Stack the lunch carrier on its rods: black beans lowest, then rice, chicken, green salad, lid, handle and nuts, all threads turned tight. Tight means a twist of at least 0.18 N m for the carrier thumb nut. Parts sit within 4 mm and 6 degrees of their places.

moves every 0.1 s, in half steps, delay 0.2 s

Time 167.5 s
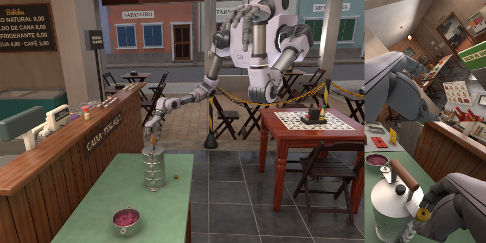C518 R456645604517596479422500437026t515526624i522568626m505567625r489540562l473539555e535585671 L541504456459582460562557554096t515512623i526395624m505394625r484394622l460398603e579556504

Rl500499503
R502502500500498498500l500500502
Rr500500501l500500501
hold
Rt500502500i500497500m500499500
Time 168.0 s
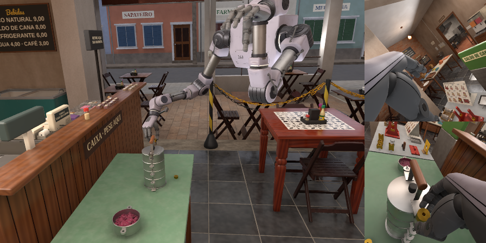C518 R456645604522596483438500421026t515527624i522568626m505567625r489540566l473538559e529583671 L541504456459582460562557554096t515512623i526395624m505394625r484394622l460398603e579556504

R500500500500504500500t500505500i499494500m500496500
R500500500500512500500t500505500
R502502502502530498500t500502500i500499499m500496500
R504502502502550498500t501508498i500495498m500498499r500500499l500500499
R504502502500572500500t502516495i499491497m500495497r500500497l500500497
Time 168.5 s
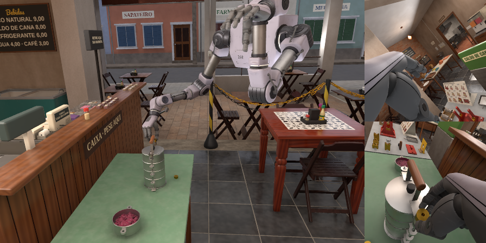C518 R456645604520596481430501429020t514529625i522565626m505563625r489540566l473538559e531584671 L541504456459582460562557554096t515512623i526395624m505394625r484394622l460398603e579556504

R506502499500592502500t503520493i499488497m500493496
R506500499500598502500t503520493m500493497r500500497
R504500498500600502500t504521493i499487496m500492497r500500497l500500498
R504500496502606502500i499486496l500500498
R504500496502610502500r500500497l500500498
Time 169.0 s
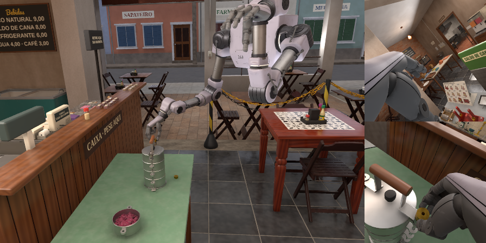C518 R456645604500596472400501503017t514532624i522564626m505562624r489540562l473538556e551592659 L541504456459582460562557554096t515512623i526395624m505394625r484394622l460398603e579556504

R501500494502612500500t504520493i499488496l500501498
R501500494502608500500t504518494m500494498r500501497l500501498
R499500494502590502500t504517494i499489496m500495498l500501498
R498500496502566502500i499490497r500501498l500501498
R498498496502540500500t505517495r500501498
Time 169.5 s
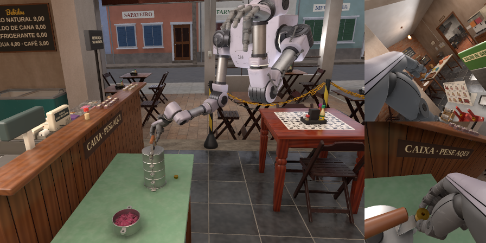C518 R456645604477596484446501584017t513531624i522563625m505562624r488541558l473539553e551594632 L541504456460582460562557554096t515512623i526395624m505394625r484394622l460398603e579556504

Rt505518494l500501499
Rt505519494i499489497m500494498r500501499
hold
R496500498500496500500t504514496i499491497m500495498
R496500500500478500500t501505499i500497499m500498499
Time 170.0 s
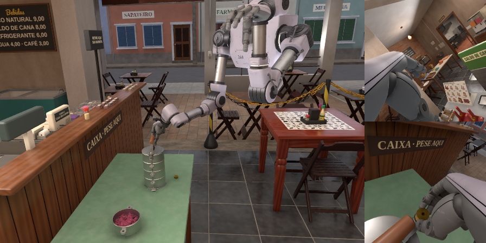C518 R456645604475596489461500592017t514531624i522564626m505562624r488542556l472540551e548593627 L541504456460582460562557554096t515512623i526395624m505394625r484394622l460398603e579556504

R494500501500452498500t500499500i500501500m500501500
R494500501500424498500
R494500503500404500500t500499500i500501500m500501500
R496500502498396500500m500501500
R496498502498396500500t500498500i500502500m500502500
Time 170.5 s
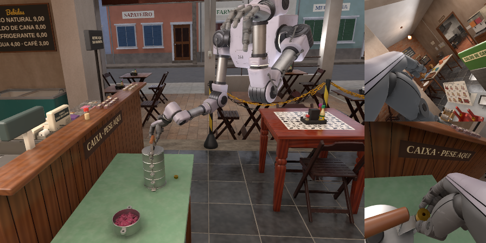C518 R456645604485596479419500559021t514529624i522565626m505564624r488542556l472540551e554595641 L541504456460582460562557554096t515512623i526395624m505394625r484394622l460398603e579556504

R494498501498398500500m500502500
R496500500498402500500
R496500500498402500500m500500499
R496500502500402498500m500499500r500499503l500499502
R494500501500406498500m500500501r500498504l500499503
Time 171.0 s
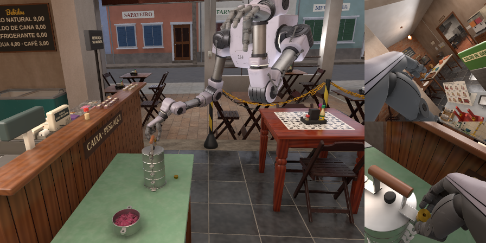C518 R456645604508596474405500469025t514527624i522567626m505566624r488542556l472540551e544589666 L541504456460582460562557554096t515512623i526395624m505394625r484394622l460398603e579556504

R496498498500416498500r500498505l500499504
R500498500498450498500t501500500m500501500r500499504l500499504
Rm500501500r500500504l500499504
R502502502r500500503
R500500500502500498500r500500503
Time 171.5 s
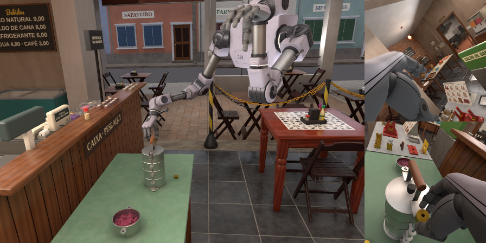C518 R455645604521596483438500422025t515527624i522567626m505566625r489540562l473538557e529583671 L541504456459582460562557554096t515512623i526395624m505394625r484394622l460398603e579556504

R498500500l500500501
Rr500500502l500500501
Rt500501500i500496499m500499500l500500501
R500500500498504500500t500505500i499494499m500495500
R502502500498512500500
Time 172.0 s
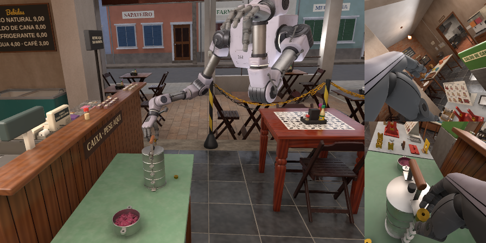C518 R455645604522596484438501422025t515527624i522567626m505567625r489540566l473538559e528583670 L541504456459582460562557554096t515512623i526395624m505394625r484394622l460398603e579556504

R502504502500528500500t500502500i500501500m500496500
R504502502500548500500t501507498i500497499m500498499r500500499
R504502502500572500500t502516495i499492498m500495497r500500497l500500498
R506502499500592500500t503522492i499488496m500491495
R506500497500598500500t503520493r500500497l500500497
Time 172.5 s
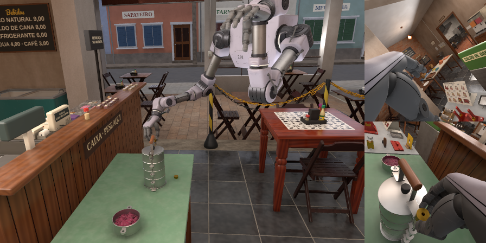C518 R455645604516596478418500442019t514530624i522564625m505563625r489540565l473538559e534585671 L541504456459582460562557554096t515512623i526395624m505394625r484394622l460398603e579556504

R506500497500602502500t504521493i499487496m500491496r500500497
R504500496502606502500l500500498
R504500496502610500500m500491497r500500497l500500498
R501500494500612500500
R501500494502606502500r500501497l500501498
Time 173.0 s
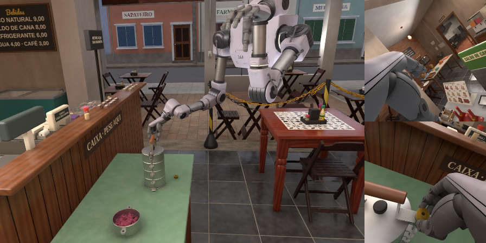C518 R456645604489596474409501542017t514531624i522563625m505562624r489540560l473538555e554594648 L541504456460582460562557554096t515512623i526395624m505394625r484394622l460398603e579556504

R501500494502592502500
R499500494502566500500
R498498496502538500500t504519494i499489497m500493497r500501498l500501498
hold
Rt505518494r500501499
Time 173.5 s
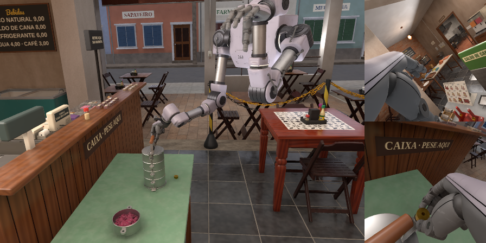C518 R456645604475596488458500591017t514531624i522563625m505562625r488541557l473539553e549594629 L541504456459582460562557554096t515512623i526395624m505394625r484394622l460398603e579556504

Ri499489496m500494497l500501499
R498500498500496500500t503513496i499492497m500495498
R496498498500478500500t501505499i500497499m500498499
R494498501500454500500t499500500i500500501m500501500l500499501
R494498501498426500500t499499500i500500501
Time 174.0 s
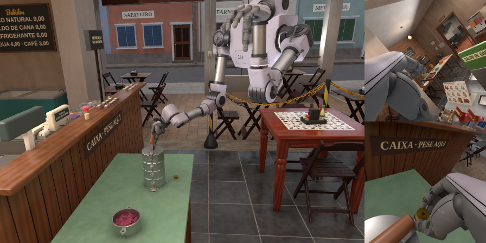C518 R456645604475596488457500590017t515531624i522564625m505562625r488542556l472540551e549594627 L541504456460582460562557554096t515512623i526395624m505394625r484394622l460398603e579556504

R494500501498404500500i500501500m500501500
R494500503500396500500t500499500
R496498502500394500500t500498500i500502499m500502500
R496498500498398500500t500497500m500502500
R496500500498400500500m500502500
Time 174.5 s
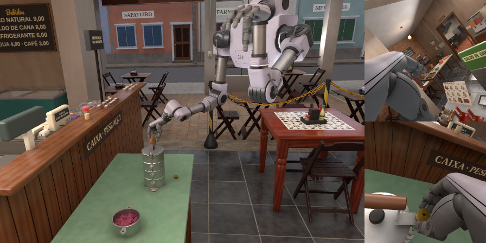C518 R455645604492596475405500532022t514528624i522566626m505564625r488542556l472539552e554595647 L541504456459582460562557554096t515512623i526395624m505394625r484394622l460398603e579556504

R496500502498404500500t500499500i500501500m500501500r500499501
R496500502500406498500t501501500r500498505l500499503
R496500500500408498500t501501500r500499505l500499505
R496498498500416498500r500499506
R498498500500450498500r500499505l500499504
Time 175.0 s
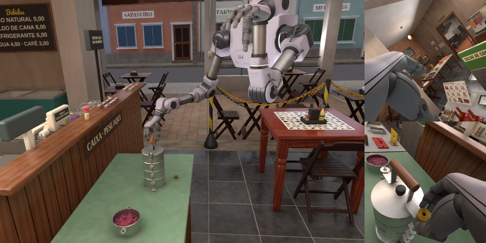C518 R455645604516596478418500443026t514526624i522568625m505567625r488541559l473539553e539587669 L541504456460582460562557554096t515512623i526395624m505394625r484394622l460398603e579556504

R498498500498480498500
R502502500r500500502
Rl500500501
R500502500502502500500t500501500i500498500m500499500r500500501l500500501
R502502502502506500500t500505500i500495500m500496500
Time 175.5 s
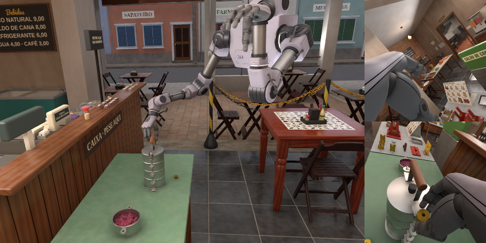C518 R455645604522596483440499420026t515527624i522568625m505567625r489540565l473538558e528583670 L541504456459582460562557554096t515512623i526395624m505394625r484394622l460398603e579556504

R504502502502512498500
R504502502500528498500i500496500m500496500
R502502502500550500500t501504499i500497499m500498499
R504502502502572500500t502513496i500494498m500495498r500501498l500500498
R506502501502592502500t503521493i499490497m500491496r500500497
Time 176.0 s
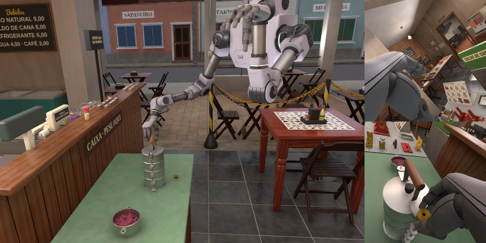C518 R455645604520596480428501431020t514529625i522564626m505564626r489540566l473538559e531584671 L541504456459582460562557554096t515512623i526395624m505394625r484394622l460398603e579556504

R506502499500600502500t503521493i499489497m500490496r500500497l500500497
R504502500500600502500t503521493i499488496m500488495r500500497
R504502500502604502500r500500497l500500498
R504502500502608500500r500500497l500500498
R504502498502610500500r500500497l500500498
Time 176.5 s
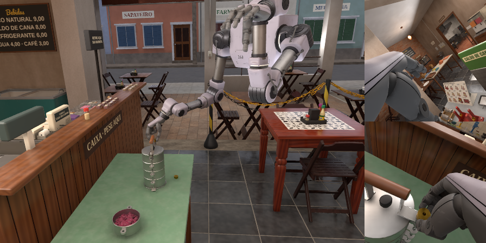C518 R455645604498596472401501512017t514531624i522563625m505564625r489540562l473538556e550592659 L541504456459582460562557554096t515512623i526395624m505394625r484394622l460398603e579556504

R504500498504608500500
R504500498504590500500t503520493i499490497m500490496r500501497l500501498
R504500498502568500500
R502500500502540500500
R502500500t502517494i499491497m500491496r500501499l500501498
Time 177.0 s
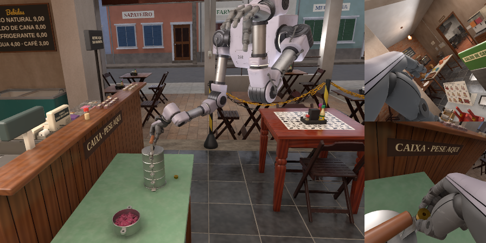C518 R455645603477596486450500587017t515531624i522563625m505563625r488541557l473538553e551594632 L541504456459582460562557554096t515512623i526395624m505394625r484394622l460398603e579556504

Rt502515496i499492498m500492497r500502499
Rt502516495i499491497m500491496l500501499
R502500502500496500500t501513496i499493498m500493497
R500500502498476500500t500505499i500497499m500497499r500499500
R500500504498452500500t500500499i500501500m500501500
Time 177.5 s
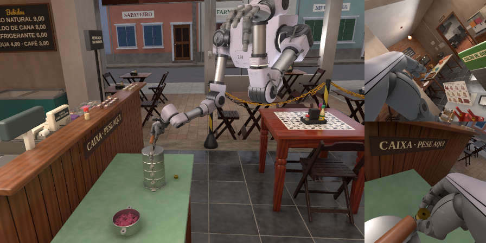C518 R455645603475596490459499591018t515531624i522563625m505564625r488543556l472540551e548593627 L541504456459582460562557554096t515512623i526395624m505394625r484394622l460398603e579556504

R499500506498424500500t500499500l500499500
R498500504500402500500i500501500m500501500
R496500504500394500500t500499500m500501500
R496498502498392500500t500499500i500501500m500502500
R496496500498394500500
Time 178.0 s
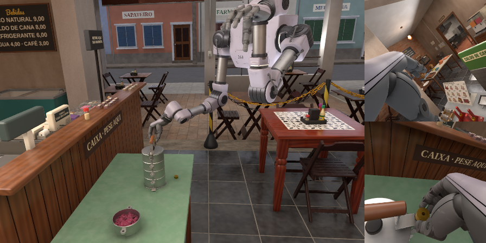C518 R456645604489596476409501542022t515529624i522566626m505565625r488542556l473539551e554595647 L541504456459582460562557554096t515512623i526395624m505394625r484394622l460398603e579556504

R496496500498398500500t500499500
R496498498498400500500
R496498500498404500500
R496498498498406500500
R496496498498414500500
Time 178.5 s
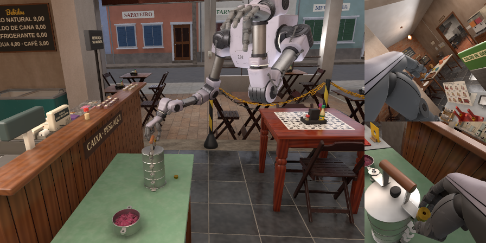C518 R456646604514596477413501451025t515527624i522567626m505567625r488542556l473539551e539587669 L541504456460582460562557554096t515512623i526395624m505394625r484394622l460398603e579556504

R498496498496446500500
R498496498
R502500500500496498500i500501500r500499503l500500503
hold
hold
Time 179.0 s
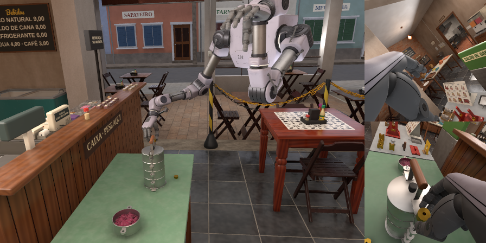C518 R456645604522596483439500420025t515527624i522567626m505567625r488542556l473539552e528583670 L541504456459582460562557554096t515512623i526395624m505394625r484394622l460398603e579556504

R498498500498504500500t500501500i500497499m500498500r500499508l500499506
R498498498498512500500t500504500i499494499m500500501
R500500500500530500500m500501500
R502502500500550500500t500501500i500501500m500501500
R504502502500572500500t501507498i500498499m500495498
